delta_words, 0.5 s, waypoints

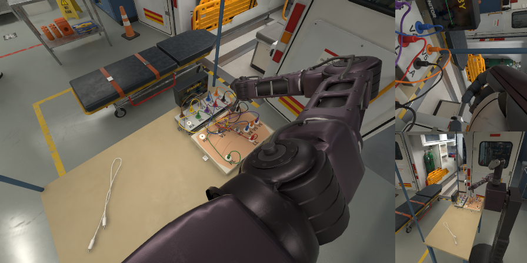R 201 525 552, 55 76 33, -52 0 86, 15, tips 14 20 91, 14 59 91, 6 37 63, -8 34 56, -18 33 49. Base. Head -40 57. Camera 1552, 0 84 54, 100 0 0

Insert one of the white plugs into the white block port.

R left 2 up 2 near 2 tipaway 0 open 1t500500500i500500500m500500500r500500500l500500500 B443546610
